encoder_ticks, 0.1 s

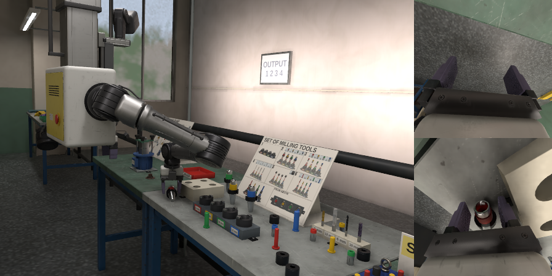R joints 63 32 -97 119 59 -82 26, 366 -77 30, 1 3 -100, 90 -44 0, 56. L joints -20 53 12 144 59 -110 38, 256 369 118, 0 0 -100, 0 -100 0, 94. Torso joints 351. Base. Camera -391 -1361 458, 59 80 -13, 81 -59 4
2767,2408,949,3399,2721,1116,2345,56,1822,2655,2180,3684,2724,793,2480,94,351,0,0,2048

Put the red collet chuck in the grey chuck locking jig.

2767,2408,949,3399,2721,1116,2345,21,1822,2655,2180,3684,2724,793,2480,94,351,0,0,2048
